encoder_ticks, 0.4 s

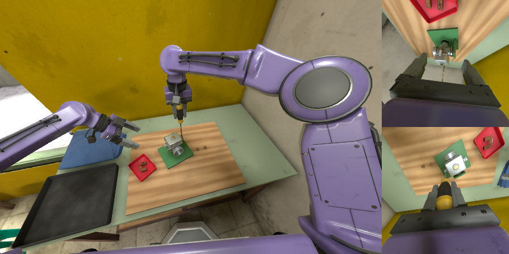R joints 133 -1 50 67 -5 -96 66, 534 15 279, 0 0 -100, -16 99 0, 30. L joints 105 73 76 109 -34 -74 -33, 488 211 199, 9 -64 -77, 99 14 0, 85. Torso joints 685. Base. Camera 129 -5 640, 67 -4 -74, -7 -100 0
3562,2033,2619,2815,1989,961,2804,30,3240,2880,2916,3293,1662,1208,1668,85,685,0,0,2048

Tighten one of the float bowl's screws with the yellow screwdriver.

3458,2099,2793,2819,1840,864,2220,0,3239,2880,2916,3293,1662,1209,1667,85,686,0,0,2048
